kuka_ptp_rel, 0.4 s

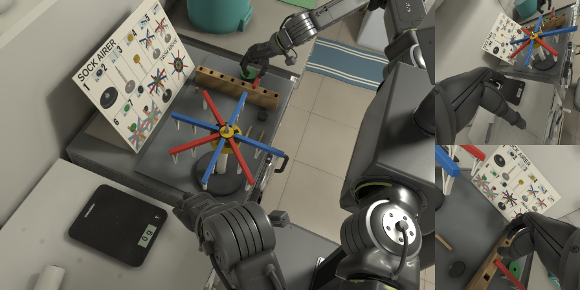R joints 110 78 -122 133 54 -52 57, 441 -252 173, 0 4 -100, 98 20 1, 24, tips 12 21 105, 20 58 106, 5 57 105, -8 34 55, -18 33 49. L joints 100 96 -68 134 108 -81 7, 337 305 344, -6 5 -100, -82 57 8, 81, tips 13 10 103, 18 -89 104, 3 -90 105, -11 -90 102, -24 -88 86. Torso joints 785. Base. Camera 264 512 939, 18 -52 -83, -91 -42 7

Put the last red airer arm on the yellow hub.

R: PTP_REL {A1 -6.12, A2 4.38, A3 -1.66, A4 -6.20, A5 -5.76, A6 6.86, A7 0.92}
R: GRIP(24.8)
L: PTP_REL {A1 -0.03, A2 -0.03, A3 -0.03, A4 -0.05, A5 -0.03, A6 0.02, A7 -0.03}
